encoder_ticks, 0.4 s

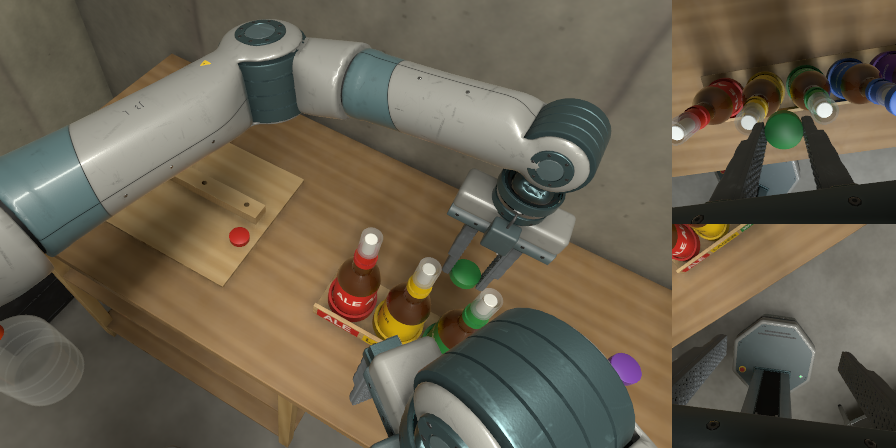R joints 105 17 -80 116 -70 97 -79, 442 -4 386, 0 0 -100, 0 -100 0, 128. L joints 89 31 -78 86 89 -102 94, 672 182 289, -1 0 -100, 63 -78 -1, 41. Torso joints 787. Base. Camera 334 -6 848, 28 48 -83, 92 -37 10
3245,2246,1143,3373,1248,3148,1154,128,3063,2402,1162,3030,3062,888,3119,41,787,0,0,2048

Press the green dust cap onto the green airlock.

3245,2247,1143,3374,1248,3148,1155,128,3063,2323,1156,2925,3033,903,3089,31,787,0,0,2048
